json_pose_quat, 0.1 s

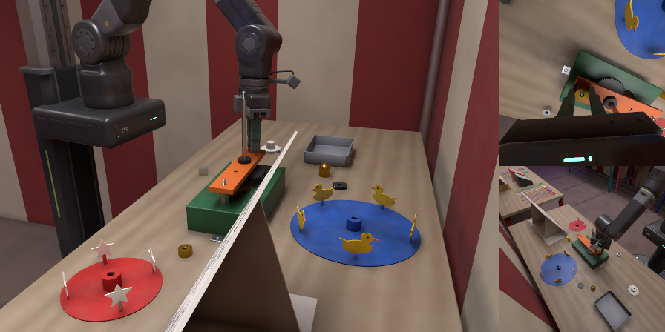R 577 -96 114, 1 -7 -100, 61 -79 6, 25. Base. Camera 959 -911 426, -40 83 -38, 90 43 -1
{"arm": {"position": [0.577, -0.096, 0.114], "rotation": [0.036, 0.946, 0.322, -0.007], "gripper": 0.025}, "base": [0.000, 0.000, 0.000]}

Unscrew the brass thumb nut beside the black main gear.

{"arm": {"rotation": [0.032, 0.839, 0.542, -0.014], "gripper": 0.000}}
